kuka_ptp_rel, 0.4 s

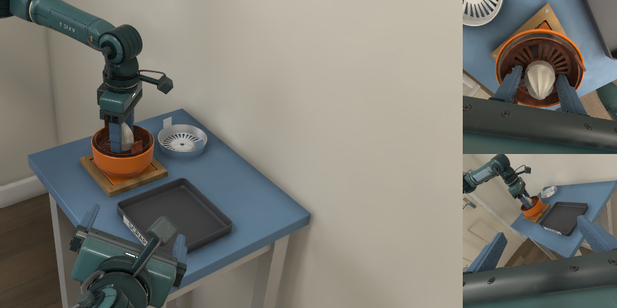R joints -26 31 61 121 -61 90 -36, 292 -376 220, 59 76 -26, 70 -65 -30, 110. L joints 83 12 -91 81 -96 86 -160, 476 2 81, -1 0 -100, -76 -65 0, 54. Torso joints 427. Base. Camera 9 -870 755, 54 61 -58, 79 -61 9

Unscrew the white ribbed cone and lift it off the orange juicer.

L: PTP_REL {A1 -0.04, A2 0.13, A3 0.08, A4 0.09, A5 0.01, A6 -0.09, A7 -0.37}
L: GRIP(10.6)
